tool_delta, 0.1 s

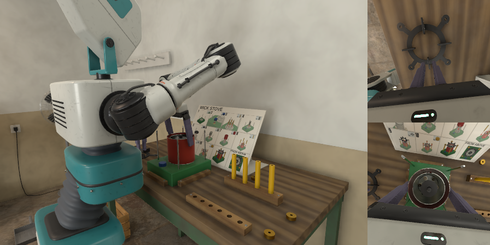R -21 251 921, 16 98 13, 64 0 -77, 123. L -238 344 1110, 0 100 0, 76 0 65, 24. Base. Camera 398, -1 18 98, 100 3 0

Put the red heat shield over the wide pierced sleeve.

R500500502501501500505 L500500500 B500500500
